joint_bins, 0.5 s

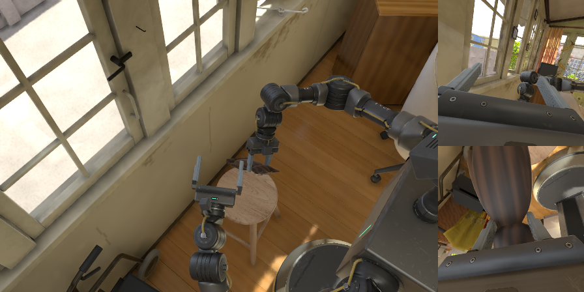R joints 73 19 -70 78 -81 8 1, 534 -47 824, -20 50 -84, -61 -74 -29, 60. L joints 36 38 -14 119 -34 5 -109, 560 156 1137, 46 -85 26, -88 -48 0, 110. Torso joints 656. Camera 252 579 2117, 30 -41 -86, -80 -60 0

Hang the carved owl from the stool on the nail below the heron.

155 146 116 139 161 198 201 118 117 113 112 126 127 143 110 255 127
